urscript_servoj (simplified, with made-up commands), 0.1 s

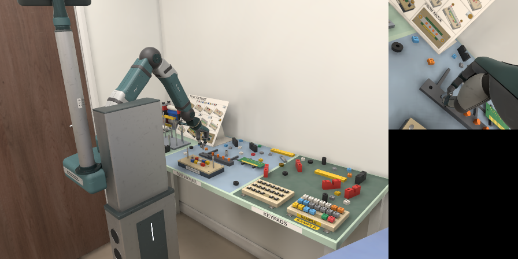R joints 90 37 116 -10 0, 72 -543 940, 0 0 -100, -1 -100 0, 2, tips 15 33 124, 16 57 125, 6 44 70. Torso joints 711. Base. Camera -1047 553 1518, 70 -65 -30, -69 -72 -6
servoj([1.5763, 0.6384, 2.0246, -0.1718, 0.0016])
rq_move(249)
set_thumb([0.015, 0.033, 0.124])
set_index([0.016, 0.057, 0.125])
set_middle([0.006, 0.044, 0.070])
set_torso([0.711])
set_base([0.000, 0.000, 0.0000])

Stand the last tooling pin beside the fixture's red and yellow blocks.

servoj([1.5308, 0.5451, 2.1471, -0.2009, 0.0033])
rq_move(255)
set_thumb([0.016, 0.045, 0.120])
set_index([0.018, 0.047, 0.121])
set_middle([0.006, 0.044, 0.067])
